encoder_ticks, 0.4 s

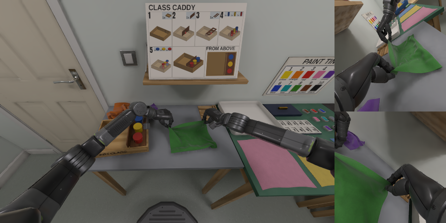R joints 65 58 -84 102 -149 31 -123, 556 -227 84, 27 16 -95, 92 26 30, 0, tips 15 38 125, 24 48 125, 7 49 126, -10 43 56, -22 42 51. L joints 50 21 -51 79 79 -57 -40, 527 -11 75, 7 -25 -97, -26 93 -26, 0, tips 15 -40 126, 24 -50 126, 7 -48 126, -10 -43 56, -22 -42 51. Torso joints 297. Base. Head 0 42. Camera 94 -2 612, 72 0 -70, 0 -100 0
2788,2711,1097,3207,357,2400,643,0,15,38,125,24,48,125,7,49,126,-10,43,56,-22,42,51,2622,2285,1471,2951,2942,1398,1587,0,15,-40,126,24,-50,126,7,-48,126,-10,-43,56,-22,-42,51,297,0,0,2048,2047,2525

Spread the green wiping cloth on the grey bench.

2842,2770,1090,3297,460,2444,614,0,16,52,121,22,44,123,6,42,123,-10,43,56,-21,42,51,2632,2319,1473,3038,2959,1362,1633,0,16,-54,121,23,-46,123,6,-42,123,-10,-43,56,-22,-42,51,297,0,0,2048,2048,2525
